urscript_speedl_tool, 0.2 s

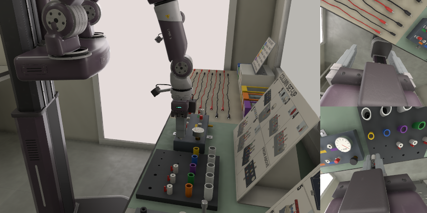R 66 414 777, 1 100 -1, -23 -1 -97, 14. L 74 313 1265, 0 100 0, 6 0 -100, 94. Base. Camera 1297, 0 38 92, 100 1 0

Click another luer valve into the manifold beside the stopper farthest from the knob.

speedl(in_tool([-0.003, -0.224, -0.051, 0.00, 0.00, 0.00]), a=5) # right
rq_move(255) # right
speedl(in_tool([0.000, -0.002, 0.000, 0.00, 0.00, 0.00]), a=5) # left
rq_move(0) # left
set_base([0.000, 0.000, 0.00])
